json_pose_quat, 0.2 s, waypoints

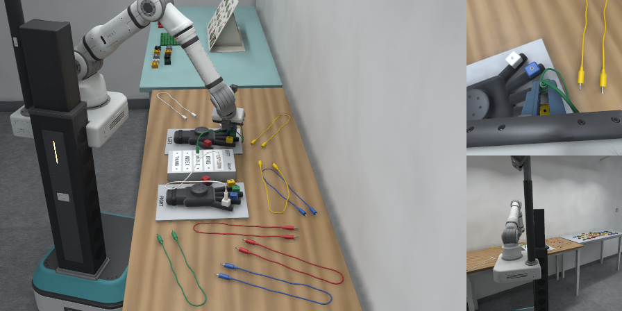R 106 -551 71, 58 -1 -81, 0 -100 1, 11. Base. Camera -1698 -1009 1051, 84 21 -51, 25 -97 1
{"arm": {"position": [0.106, -0.551, 0.071], "rotation": [0.004, 0.952, 0.002, 0.305], "gripper": 0.011}, "base": [0.000, 0.000, 0.000]}

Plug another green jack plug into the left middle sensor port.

{"arm": {"position": [0.106, -0.551, 0.059], "rotation": [0.002, 0.954, 0.001, 0.299], "gripper": 0.000}}
